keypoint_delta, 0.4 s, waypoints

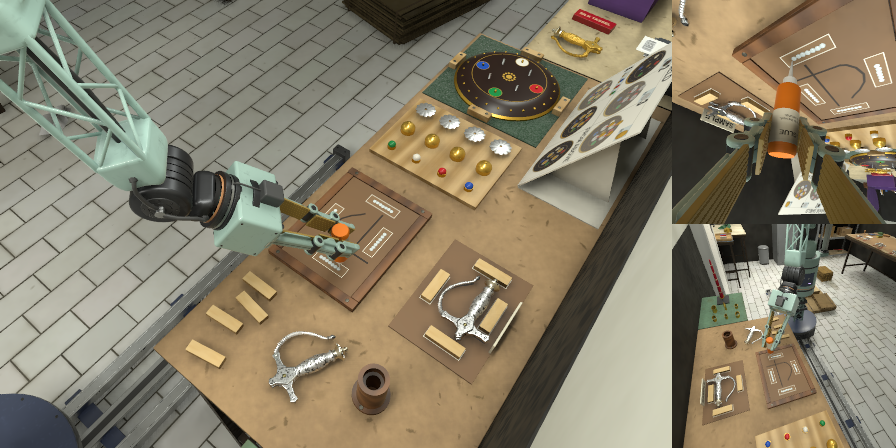R 11 759 502, 77 63 14, -17 0 98, 31. Base. Camera 1666, 0 82 58, 100 0 0

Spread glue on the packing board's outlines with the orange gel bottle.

R510465470501500502503500493 B500500500
